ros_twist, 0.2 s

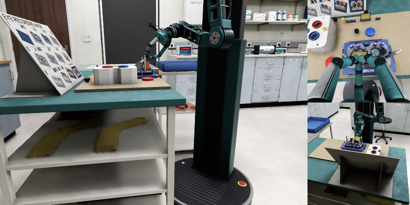R 201 -267 982, 51 -50 -71, -86 -29 -41, 2, tips 0 -7 152, 6 3 149, -12 7 152. Base. Camera 1046 401 1014, -77 -58 -26, -60 80 -1

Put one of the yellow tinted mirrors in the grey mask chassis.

twist: {linear: {x: 0.027, y: -0.026, z: -0.034}, angular: {x: 0.00, y: 0.00, z: 0.00}}
gripper: {position: 0.000}
thumb: {thumb_x: 0.005, thumb_y: 0.023, thumb_z: -0.013}
index: {index_x: 0.000, index_y: 0.000, index_z: 0.000}
middle: {middle_x: 0.002, middle_y: -0.003, middle_z: 0.001}
cmd_vel: {linear: {x: 0.000, y: 0.000}, angular: {z: 0.00}}
